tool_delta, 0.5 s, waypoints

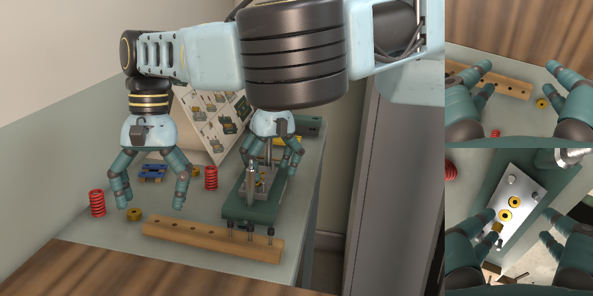R 97 391 784, 0 100 0, 95 0 30, 59, tips 19 -38 131, 19 38 131, -19 38 131, -19 -38 131. L -112 338 580, -1 98 -21, -100 0 5, 69, tips 19 42 131, 19 -42 131, -19 -43 131, -19 43 131. Base. Camera 1273, 0 40 92, 100 1 0

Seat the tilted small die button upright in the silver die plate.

R507505499500500500501t500500500i500500500m500500500r500500500 L500500500500500500501t500500500i500500500m500500500r500500500 B500500500
